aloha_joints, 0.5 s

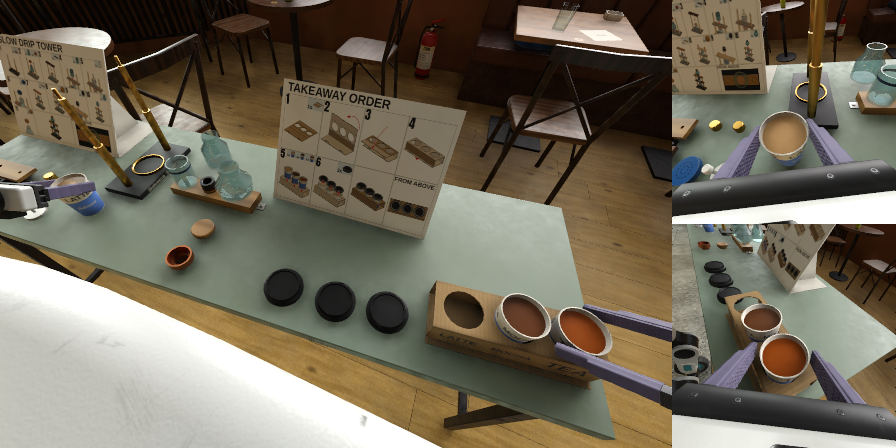R joints -6 51 4 100 -84 67 -65, 443 -295 84, 37 69 -63, 88 -47 -1, 96. L joints 28 88 -91 43 45 38 -111, 357 839 81, 78 25 -58, 30 -95 0, 79. Torso joints 374. Base. Head 23 52. Camera 139 29 576, 57 24 -78, 39 -92 0
[0.496, 1.527, -1.596, 0.748, 0.782, 0.657, -1.932, 0.61, -0.110, 0.889, 0.073, 1.741, -1.458, 1.170, -1.136, 0.75, 0.374, 0.000, 0.000, 0.000, 0.398, 0.902]

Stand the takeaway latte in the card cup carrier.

[0.527, 1.712, -1.549, 1.023, 0.657, 0.690, -1.996, 0.55, -0.254, 0.960, 0.320, 1.788, -1.365, 1.236, -1.095, 0.86, 0.374, 0.000, 0.000, 0.000, 0.396, 0.901]
